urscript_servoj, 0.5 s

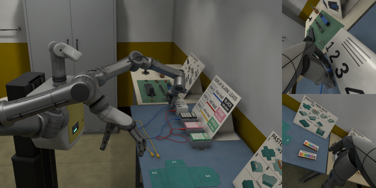R joints 70 120 -47 109 -69 71 -164, 442 -448 378, 0 0 -100, 100 0 0, 104, tips 9 -10 133, 25 112 135, 6 113 135, -11 113 131. L joints 83 77 -117 53 -92 80 -86, 537 714 30, -22 -5 -97, 26 -96 -1, 2, tips 18 -39 123, 19 -65 124, 7 -49 68, -11 -47 60. Torso joints 678. Base. Camera 619 -1275 886, -13 92 -36, 99 15 1
servoj([1.2178, 2.1001, -0.8117, 1.8975, -1.2125, 1.2441, -2.8700]) # right
rq_move(0) # right
set_thumb([0.009, -0.010, 0.133]) # right
set_index([0.025, 0.112, 0.135]) # right
set_middle([0.006, 0.113, 0.135]) # right
set_ring([-0.011, 0.113, 0.131]) # right
servoj([1.4447, 1.3395, -2.0368, 0.9283, -1.6089, 1.3920, -1.4930]) # left
rq_move(250) # left
set_thumb([0.018, -0.039, 0.123]) # left
set_index([0.019, -0.065, 0.124]) # left
set_middle([0.007, -0.049, 0.068]) # left
set_ring([-0.011, -0.047, 0.060]) # left
set_torso([0.678])
set_base([0.000, 0.000, 0.0000])

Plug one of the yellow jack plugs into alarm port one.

set_middle([0.007, 0.113, 0.135]) # right
servoj([1.4558, 1.3684, -2.0415, 0.9836, -1.6226, 1.3942, -1.4667]) # left
rq_move(231) # left
set_thumb([0.017, -0.032, 0.123]) # left
set_index([0.018, -0.069, 0.123]) # left
set_middle([0.007, -0.047, 0.078]) # left
set_ring([-0.011, -0.045, 0.070]) # left
set_base([0.000, 0.000, -0.0002])
